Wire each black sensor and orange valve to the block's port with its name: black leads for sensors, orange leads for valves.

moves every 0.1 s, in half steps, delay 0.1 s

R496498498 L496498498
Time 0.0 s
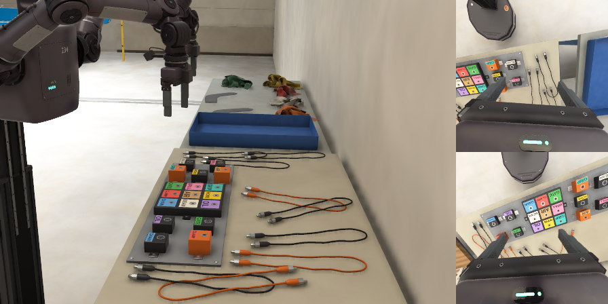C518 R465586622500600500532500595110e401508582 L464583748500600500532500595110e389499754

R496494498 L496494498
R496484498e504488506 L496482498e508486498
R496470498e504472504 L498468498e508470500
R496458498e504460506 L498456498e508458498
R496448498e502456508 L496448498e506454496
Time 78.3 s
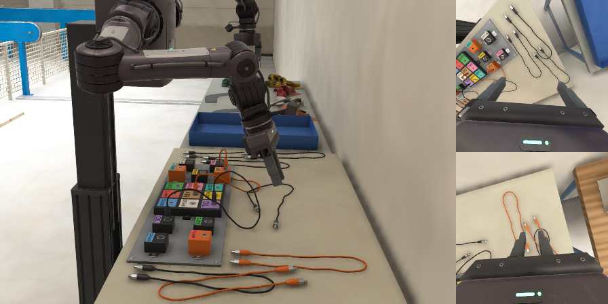C518 R531604530536593491477500403026e437537511 L522578760505599486575505565110e446485762

L506562470493560486500e509546523
L508564463495562484500e509550523
L507566457495566480500e509554521
L509566449495568478500e509558521
L509564443495570476500e511558519
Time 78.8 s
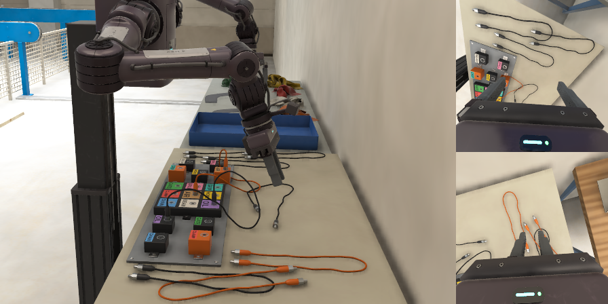C518 R532604530536593491477500403026e437537511 L526598747510596474599490503110e449499768

L510562435494570474500e519560515
L512560429496570472500e519560513
L509558423496572470500e519562511
L509554419496572468500e519562509
L509548415498570466500e524562501
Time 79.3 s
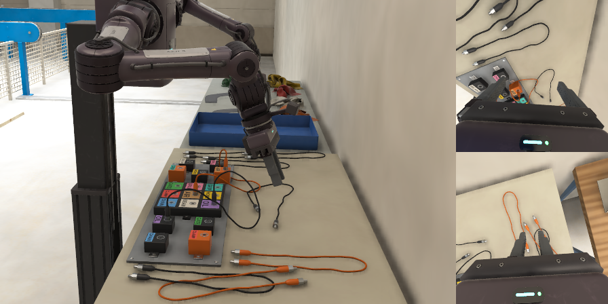C518 R532604530536593491477500403026e437537511 L529614726514591462573464442110e454515771

L506546409498570464500
L506540405498568462500
L504534404500566462500
L502528404500566462500e529558490
L500524404500564460500e529550488
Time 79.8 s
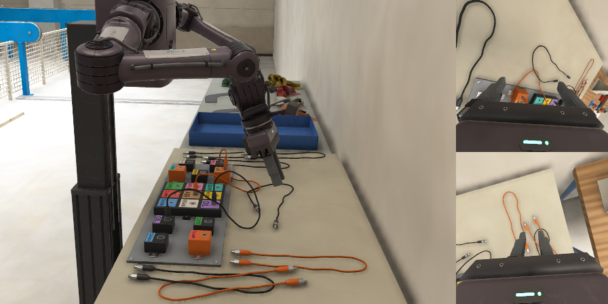C518 R532604530536593491477500403026e437537511 L530624703516586451516449416110e460531770

L500518404499560458500e529548486
L494516404500558460500e529548484
L494510408500556462500e529546482
L491506412502552462500e527542480
L491504416502548462500e527538480
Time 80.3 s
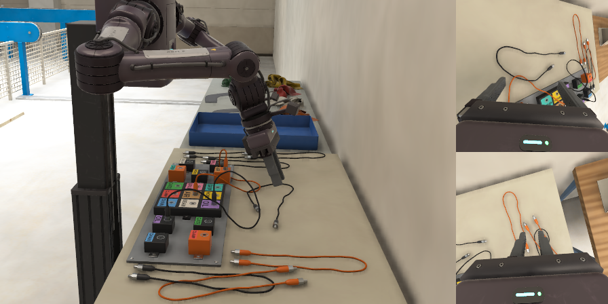C518 R532604530536593491477500403026e437537511 L530628676518579442451456425110e468543766

L489500421500546464500
L487496425500542466500
L486496431500538468500
L486494437500534470500
L487494445500532472500
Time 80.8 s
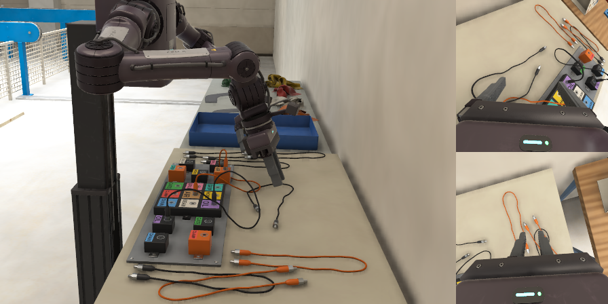C518 R532604530536593491477500403026e437537511 L527627656518574435416478451110e474552760

L487494451500528474500
L487494459501524478500e519512485
L486494465501520482500
L490494473499516484500
L491494479499512488500
